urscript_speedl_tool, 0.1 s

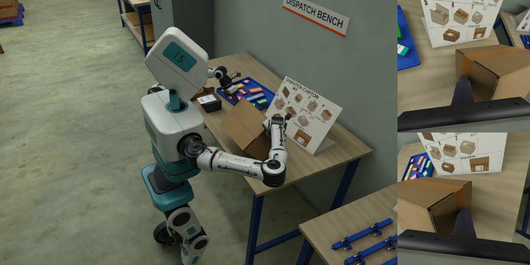R 342 1051 1196, 11 83 54, 52 42 -75, 0. L 219 1050 1462, 49 83 -26, 24 -42 -88, 0. Base. Camera 2074, -2 64 77, 100 3 0

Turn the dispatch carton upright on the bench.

speedl(in_tool([-0.011, -0.012, 0.072, -0.01, -0.84, 0.57]), a=5) # right
rq_move(253) # right
speedl(in_tool([0.000, -0.063, 0.037, -0.06, -0.97, -0.46]), a=5) # left
rq_move(255) # left
set_base([0.000, 0.000, 0.00])
